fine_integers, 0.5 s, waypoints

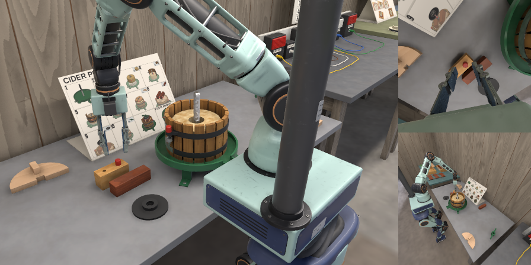R 511 129 118, 0 0 -100, -49 -87 0, 44. Base. Camera -304 575 671, 62 -61 -49, -70 -71 1
51130,12907,11757,30379,-7997,-77,4433,0,0,0

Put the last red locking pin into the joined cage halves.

51044,12758,7686,30384,-7988,-68,4434,-9,-14,0
